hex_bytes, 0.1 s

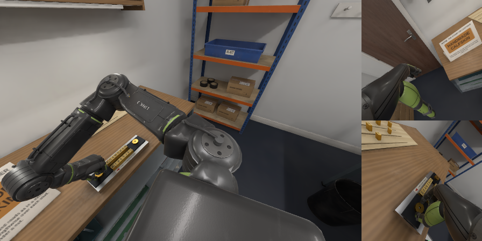R -333 490 218, 0 100 0, 34 0 94, 11, tips 15 29 124, 15 67 125, 7 44 63, -10 41 57, -22 41 51. L -429 193 -301, 0 100 0, 94 0 -34, 96, tips 15 12 123, 21 -106 124, 4 -106 125, -13 -107 122, -28 -104 102. Base. Head -70 42. Camera 537, 0 67 74, 100 0 0

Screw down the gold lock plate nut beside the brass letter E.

800800800800800800FFF80080080080080080080080A7F47F58137F07FC80C802800800800800800800000800800800800800800800800800800800800800800800800800800800800
